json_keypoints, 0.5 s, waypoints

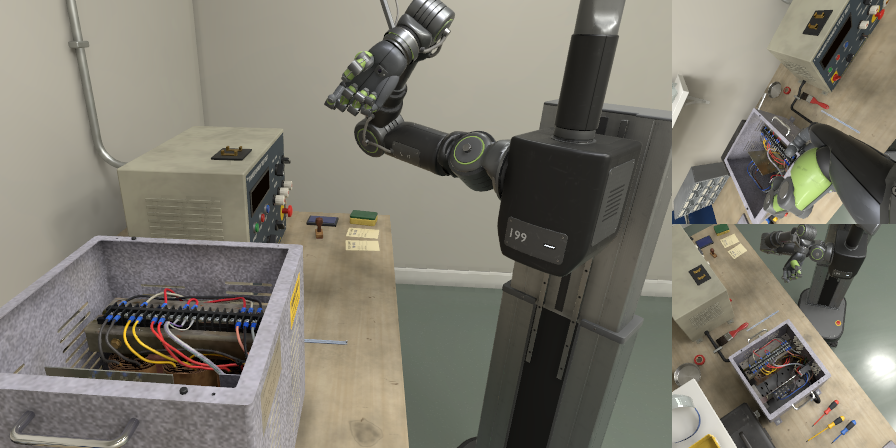R 349 -252 574, 93 31 -20, 5 -64 -77, 23, tips 18 23 98, 20 73 98, 6 50 71, -12 46 64, -26 44 58. Camera 845 321 673, -60 -69 -39, -76 65 1
{"arm": {"points": [237.7, -289.6, 598.4, 347.9, -238.3, 590.7, 350.1, -265.5, 558.0], "thumb": [18.4, 23.0, 97.9], "index": [20.0, 73.5, 97.8], "middle": [6.2, 50.1, 70.9], "ring": [-12.2, 45.9, 64.0], "little": [-26.0, 43.7, 57.8]}}

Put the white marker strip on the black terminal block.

{"arm": {"points": [234.7, -361.9, 519.7, 340.6, -326.3, 567.2, 348.6, -321.7, 531.8], "thumb": [18.4, 27.7, 97.4], "index": [20.0, 71.3, 97.7], "middle": [6.2, 50.1, 71.0], "ring": [-12.2, 46.5, 64.0], "little": [-26.0, 43.7, 58.7]}}
